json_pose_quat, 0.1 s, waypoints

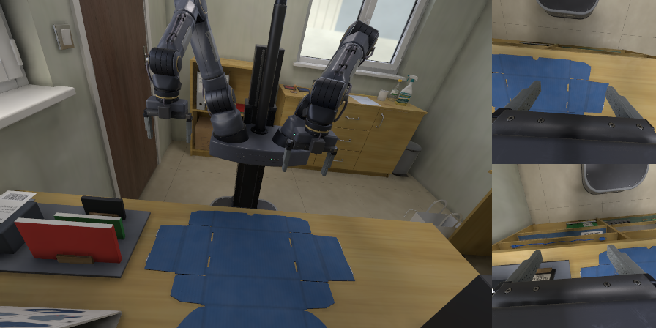R 373 -339 210, 0 0 -100, 0 100 0, 110. L 485 83 207, 0 0 -100, 0 100 0, 110. Base. Camera 1058 -146 560, -85 8 -53, 2 99 12
{"right": {"position": [0.373, -0.339, 0.210], "rotation": [0.000, 0.000, 1.000, 0.001], "gripper": 0.110}, "left": {"position": [0.485, 0.083, 0.207], "rotation": [0.001, 0.001, 1.000, 0.000], "gripper": 0.110}, "base": [0.000, 0.000, 0.000]}

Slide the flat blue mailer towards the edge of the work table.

{"right": {"position": [0.437, -0.325, 0.204], "rotation": [0.000, 0.000, 1.000, 0.000], "gripper": 0.070}, "left": {"position": [0.539, 0.113, 0.189], "rotation": [0.043, 0.000, 0.999, 0.000], "gripper": 0.070}}
